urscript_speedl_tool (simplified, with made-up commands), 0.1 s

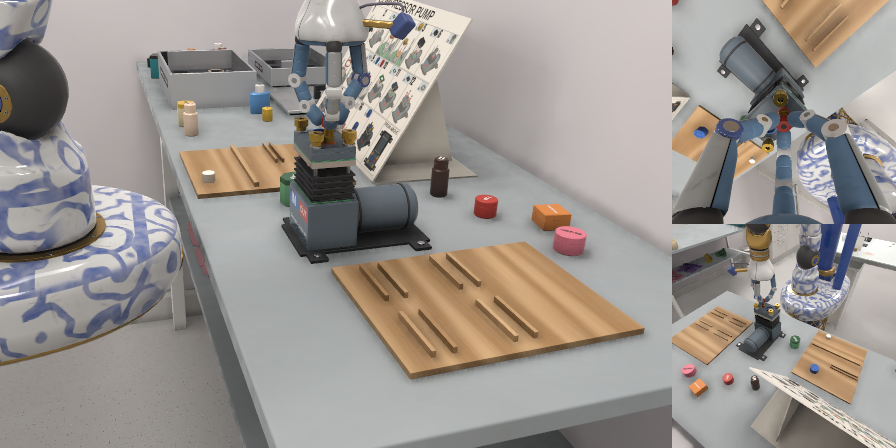R -1 228 861, 1 100 -1, -81 0 -58, 12, tips 0 -14 146, 12 7 146, -13 7 147. Base. Camera 406, 1 40 92, 100 -3 0

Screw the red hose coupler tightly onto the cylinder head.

speedl(in_tool([0.000, 0.000, 0.000, 0.00, 0.00, -0.27]), a=5)
rq_move(254)
set_thumb([0.000, -0.040, 0.010])
set_index([0.050, 0.020, 0.020])
set_middle([-0.051, 0.030, 0.020])
set_base([0.000, 0.000, 0.00])
